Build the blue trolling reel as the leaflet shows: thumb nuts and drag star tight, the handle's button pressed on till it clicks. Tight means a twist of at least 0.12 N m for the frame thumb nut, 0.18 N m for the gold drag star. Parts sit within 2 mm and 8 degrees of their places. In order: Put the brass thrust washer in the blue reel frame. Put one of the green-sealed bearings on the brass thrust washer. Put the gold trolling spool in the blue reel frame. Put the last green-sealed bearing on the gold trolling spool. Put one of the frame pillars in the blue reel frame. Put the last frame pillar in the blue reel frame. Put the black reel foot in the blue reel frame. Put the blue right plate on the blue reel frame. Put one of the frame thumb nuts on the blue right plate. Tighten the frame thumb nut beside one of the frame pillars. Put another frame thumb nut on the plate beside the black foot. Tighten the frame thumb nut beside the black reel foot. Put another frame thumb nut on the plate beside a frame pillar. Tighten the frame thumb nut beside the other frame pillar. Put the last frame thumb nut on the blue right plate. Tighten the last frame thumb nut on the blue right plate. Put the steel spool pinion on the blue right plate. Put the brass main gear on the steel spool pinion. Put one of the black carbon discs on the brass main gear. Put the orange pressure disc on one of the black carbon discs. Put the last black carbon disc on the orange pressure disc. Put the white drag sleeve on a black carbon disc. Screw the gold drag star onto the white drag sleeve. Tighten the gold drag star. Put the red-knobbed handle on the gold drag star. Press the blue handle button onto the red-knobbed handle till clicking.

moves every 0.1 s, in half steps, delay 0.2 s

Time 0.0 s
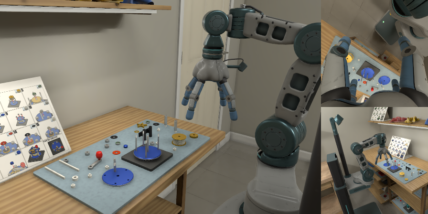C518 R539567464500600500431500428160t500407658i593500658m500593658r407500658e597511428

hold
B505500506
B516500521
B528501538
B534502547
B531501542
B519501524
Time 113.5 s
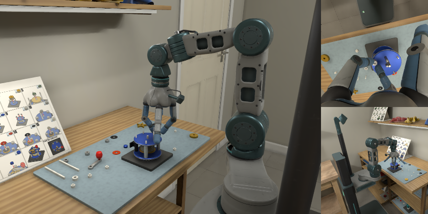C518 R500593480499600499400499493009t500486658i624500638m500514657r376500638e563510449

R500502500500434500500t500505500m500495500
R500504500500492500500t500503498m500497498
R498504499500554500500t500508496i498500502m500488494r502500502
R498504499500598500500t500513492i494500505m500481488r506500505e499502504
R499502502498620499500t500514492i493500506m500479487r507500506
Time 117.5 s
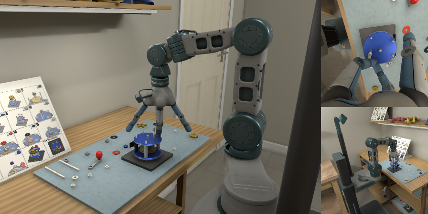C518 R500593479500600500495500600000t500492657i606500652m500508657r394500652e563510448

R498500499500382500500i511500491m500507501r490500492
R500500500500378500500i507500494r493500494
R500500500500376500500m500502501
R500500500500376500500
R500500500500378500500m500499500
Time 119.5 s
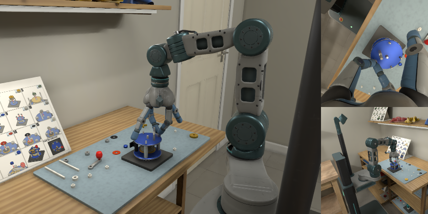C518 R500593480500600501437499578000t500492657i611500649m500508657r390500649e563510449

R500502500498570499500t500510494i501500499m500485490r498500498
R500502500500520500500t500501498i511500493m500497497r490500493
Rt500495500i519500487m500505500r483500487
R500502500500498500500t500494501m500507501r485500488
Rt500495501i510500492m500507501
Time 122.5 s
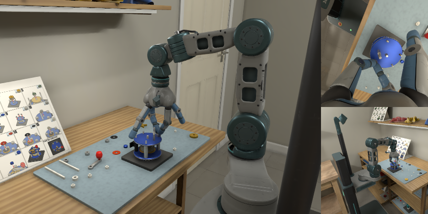C518 R501593480500600500447500585000t500492658i611500649m500508658r390500649e563510449

R498502499499542502500t500505495i506500496m500490493r494500496
R498502499500478500500t500497499i513500491m500502498r484500489
R497502500500422500500t500494500m500506500
R498500499500388500500t500494501i508500493m500507501r490500493
R502500501500378500500t500496501i506500495m500505501r494500496
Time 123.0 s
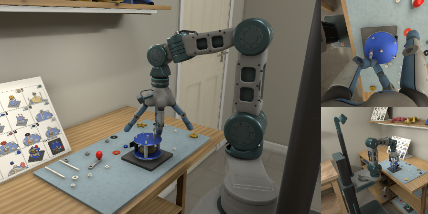C518 R500594479500600500481500598000t500491656i614500647m500509656r385500645e563510448

R502500501500378500500i506500495r496500497
R500500500500378500500
R498498499500376500500i503500497
R500498500500376500500
R500500500502378501500t500505500m500496500
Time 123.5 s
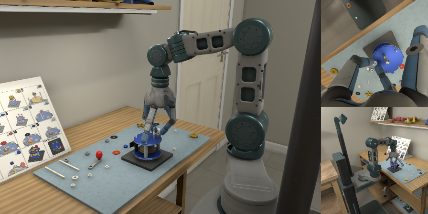C518 R500594479500600500404500527009t500486657i623500639m500514657r376500638e563510449

R500502500502378501500
R500502500501408498500t500505500m500496500
R500502500501460498500t500505500m500495500
R498502499500524500500
R498502499500580500500m500495500
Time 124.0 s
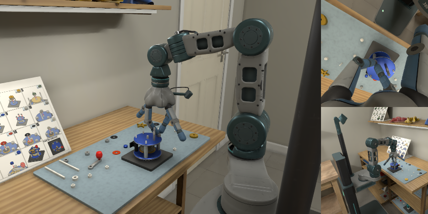C518 R500594480500600500423500436001t500491658i624500639m500511657r376500638e563510449

R498504499500614500500t500506497m500493496r501500501e502502504
R498504499500624500500t500511494i496500503m500484491r504500504
R501504498500626500500t500516490i493500506m500478485r507500506
R498504499497624500500m500478486r507500506
R498504499499624502500i493500505r507500506
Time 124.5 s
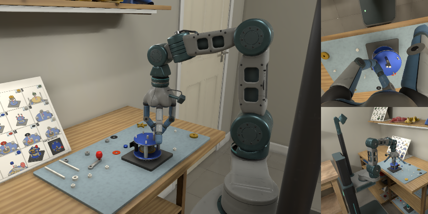C518 R500593480500600501401500511000t500493658i622500640m500509658r378500640e564510449

R498504499499624502500i493500505r507500505
R498504499498626499500i493500505r507500505
R499504502498626499500i493500505r507500505
R499504502500594500500t500514492i496500502m500480488r503500502
Rt500506495i505500497m500490493r495500496
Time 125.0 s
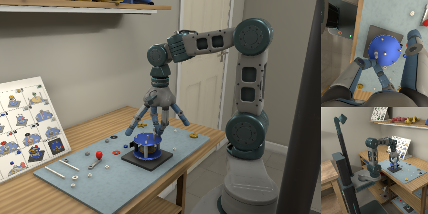C518 R500593479500600500467500594000t500493658i612500648m500509658r388500648e563510449

R499502502500480500500t500497498i513500490m500501498r490500492
R499502502500422500500t500494500i513500490m500505500r488500491
R500500500500388500500t500494501i509500492m500506501r490500492
R501500498500378500500i505500495
R500500500500378500500t500498500r497500497
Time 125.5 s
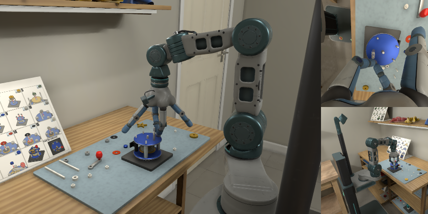C518 R500594479500600500451500587005t500488657i621500640m500512657r379500641e563510449

R499500502500378500500
R500500500500378500500
R500500500500378500500
R500500500500376500500t500505500m500494499
R500500500502376501500
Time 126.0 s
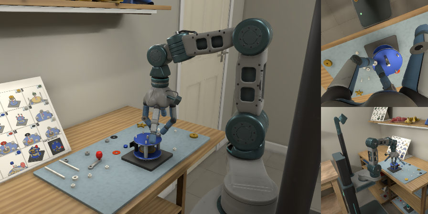C518 R500594480500600500400500505010t500486657i624500638m500514658r376500638e563510449

R498502499502408501500m500494500
Rt500505500m500495500
R500502500501524498500t500503499i500500501m500497499
R500504500498580499500t500508496i498500502m500488494r502500502e501504506
R500504500498614499500t500513492i494500505m500480488r506500505
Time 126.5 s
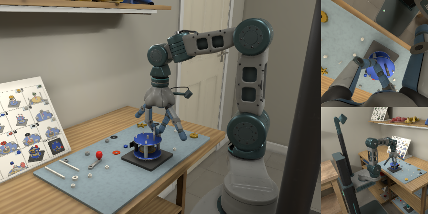C518 R500593479499600500422499437000t500491658i624500638m500509658r376500638e563510449

R503504500500624500500t500515491i493500506m500479486r507500506
R501504498500626500500i493500505r507500506
R501504498500626500500i493500505r507500505
R500504500498626499500i493500505r507500505
R500504500497626500500i493500505r507500505
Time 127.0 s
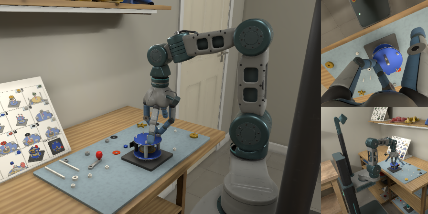C518 R500594480499600501405499532000t500492657i617500644m500508657r383500644e564510449

R500504500499626502500i493500505r507500505
R500504500500624500500i493500505r507500505
R500504500498594499500t500513493i497500502m500481488r504500502
R500502500t500506496i506500496m500491494r494500496
R500502500500506500500t500497499i514500490m500502498r491500493
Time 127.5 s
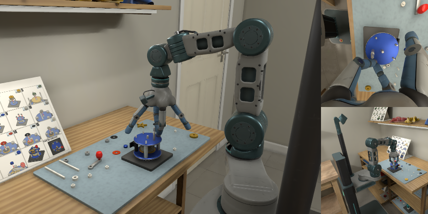C518 R500594480500600500491500600000t500492657i607500651m500508657r394500652e563510449

Rt500494500i516500488m500506500r484500488
Rt500494501m500507501r487500489
Rm500505501
hold
R500500500500492500500
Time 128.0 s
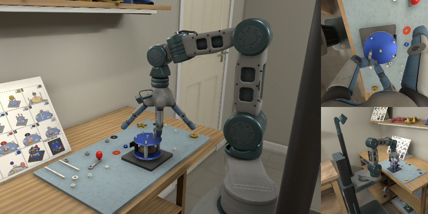C518 R500594479500600500494500600008t500486657i622500640m500513657r379500641e563510449

R500500500500452500500i501500499
R500498500500406500500
R500498500500382500500
R500500500500378500500
R498500499500376500500
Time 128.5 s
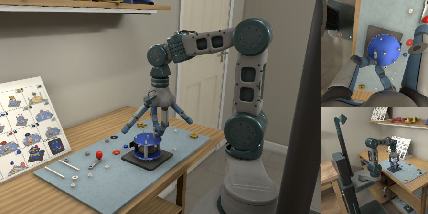C518 R500594480500600500451500587010t500486658i624500638m500514657r376500638e563510449

R498500499500376500500
R500500500500378500500
R500500500502378501500t500505500m500496501
R500500500502378501500
R500502500501386498500t500506500m500495500
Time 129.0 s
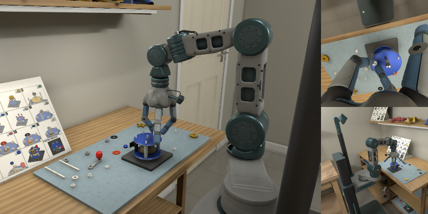C518 R500594480500600499400500493010t500486658i624500638m500514657r376500638e563510449

R500502500501434498500t500506500m500494500
R500502500500492500500t500504498m500494497
R500504500500552500500t500509494i495500504m500486492r503500502
R498504499500596500500t500514491i493500506m500478486r506500505e502502504
R500502500500618500500t500515491m500477486r507500506
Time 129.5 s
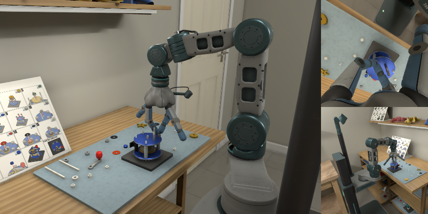C518 R500593480499600500419499441000t500492658i624500638m500509658r376500638e563510449

R500502500500624500500i493500505r507500505
R500502500498624499500i493500505r507500505
R500502500500622500500i493500505r507500505
R500502500500622500500i493500505r507500505
R500502500500614500500i493500505r507500505
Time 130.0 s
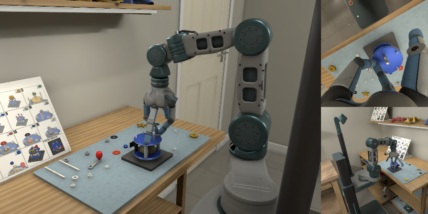C518 R500594479500600500409500541000t500492657i614500646m500508658r386500646e563510449

R500502500499572502500i493500504r507500504
Ri493500504r507500504
Ri492500504r508500504
R500502500498500499500i493500504r508500504
hold
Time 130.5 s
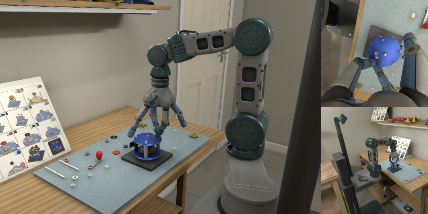C518 R500594479499600500452499588000t500492657i604500652m500508658r396500652e563510449

hold
R500502500500494500500t500514493i501500499m500480488r499500500
R500502500500480500500t500506496i512500493m500490493r488500494
R500502500500442500500t500497499i519500488m500502498r481500488
R500502500500404500500t500494500i519500488m500506500r482500488
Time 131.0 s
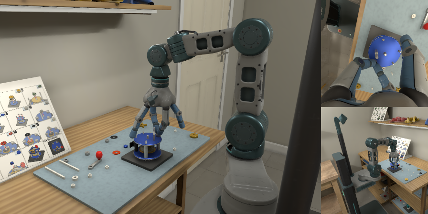C518 R500594479499600500448500585000t500492658i601500654m500508658r399500655e563510449

R500500500500384500500t500493501i514500490m500507501r486500490
R500498500500380500500t500495501i510500492m500505501r490500492
R500500500500380500500t500499500r493500494
R500500500503380500500t500505500m500495500
R500500500503380500500i502500498m500495500
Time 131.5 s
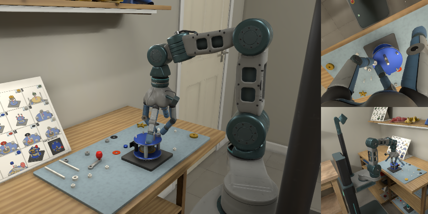C518 R500594480500600499401500514010t500485658i621500641m500514657r379500641e563510449

R500502500500388500500t500505500
R500502500500434500500t500506500m500495500
R500502500500492500500t500505498m500493497
R498502499500554500500t500513492i495500505m500480488r503500502
R498504499500590500500t500521486i493500506m500468477r506500505
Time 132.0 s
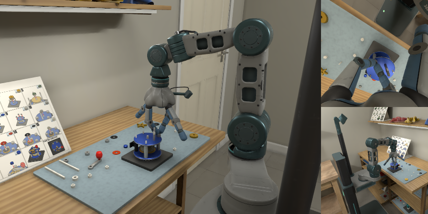C518 R500594480499600500423499436000t500492658i624500638m500509658r376500638e563510449

R500502500500570500500t500523484m500466474r507500506
Ri493500505r507500505
R500502500i493500505r507500505
Ri493500505r507500505
Ri493500505r507500505
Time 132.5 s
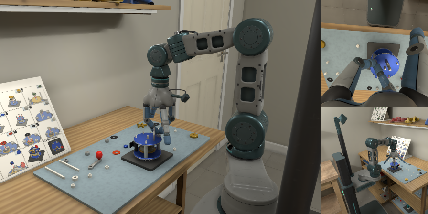C518 R500594480499600500403499476000t500492657i616500645m500508657r384500645e563510449

R500502500500528500500i493500505r507500505e502502507
R500502500500574500500i493500504r507500504
R500502500500582500500i493500504r507500504
R500502500498548499500i494500503r508500504
Ri494500503r508500504
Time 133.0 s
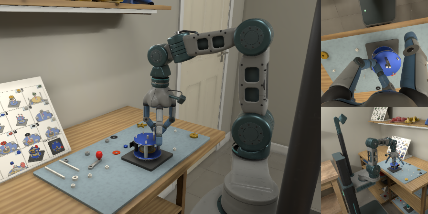C518 R500594480499600500400499507000t500492657i606500652m500508657r394500651e564510449

hold
Ri496500502
R500502500500506500500
R500506500500528500500
R500510500500552500500
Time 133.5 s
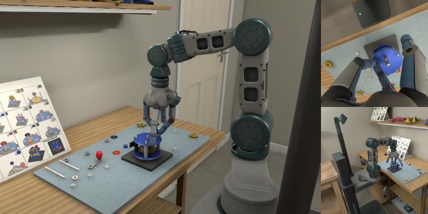C518 R500594480499600500402500519000t500492657i599500655m500508657r402500656e563510450

R500510500498566499500
R500510500498564499500
R500510500498542499500
hold
hold
